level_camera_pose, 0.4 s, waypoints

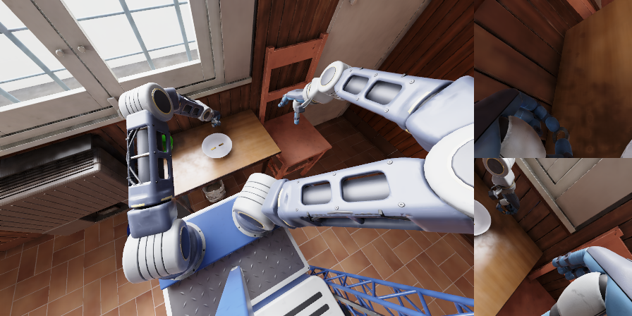R 195 429 446, 0 100 0, -42 0 91, 81, tips 13 -10 103, 18 89 104, 3 90 105, -11 90 102. L -120 710 649, 0 100 0, -35 0 -94, 8, tips 14 -21 91, 15 -47 92, 5 -38 54, -9 -35 49. Camera 1361, 0 87 50, 100 0 0
R549607361500600500458500591081t500500500i500500500m500500500r500500500 L470678412500600500465500406008t500500500i500500500m500500500r500500500

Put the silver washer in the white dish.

L468672394500600500460500408000t500498499i501505498
